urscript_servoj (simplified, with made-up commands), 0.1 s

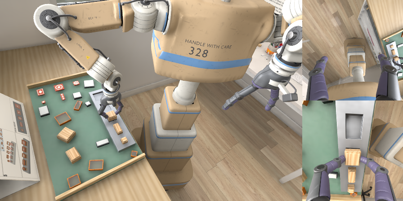R joints 72 82 -120 138 -55 -36 19, 135 -392 60, 0 0 -100, -44 90 0, 33, tips 0 -25 145, 0 25 146. L joints 135 -5 -107 86 -73 46 -89, 345 36 386, 0 0 -100, 0 -100 0, 126, tips 0 75 146, 0 -74 147. Torso joints 622. Base. Camera 670 -359 767, -66 17 -74, 10 98 15
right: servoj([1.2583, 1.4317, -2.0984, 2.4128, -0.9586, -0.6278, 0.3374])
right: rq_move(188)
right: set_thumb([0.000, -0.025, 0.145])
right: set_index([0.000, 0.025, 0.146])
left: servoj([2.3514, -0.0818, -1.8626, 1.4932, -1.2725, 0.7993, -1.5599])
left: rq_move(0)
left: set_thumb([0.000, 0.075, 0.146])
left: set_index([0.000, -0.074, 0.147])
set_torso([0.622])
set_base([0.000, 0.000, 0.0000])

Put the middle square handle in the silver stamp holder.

right: servoj([1.2442, 1.4287, -2.1026, 2.4009, -0.9359, -0.6327, 0.3275])
right: rq_move(217)
right: set_thumb([0.000, 0.000, 0.135])
right: set_index([0.000, -0.011, 0.129])
